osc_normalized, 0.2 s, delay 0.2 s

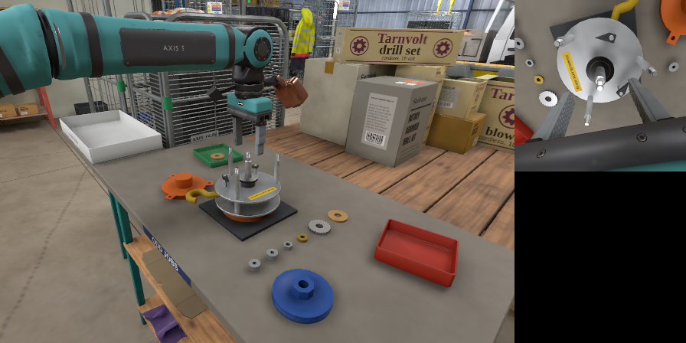R 713 5 192, 1 0 -100, 1 100 0, 72. Base. Camera 260 -521 454, 61 66 -43, 74 -67 2

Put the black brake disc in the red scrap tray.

[0.000, 0.000, -0.205, 0.000, 0.000, 0.000, -0.31, 0.000, 0.000, 0.000]
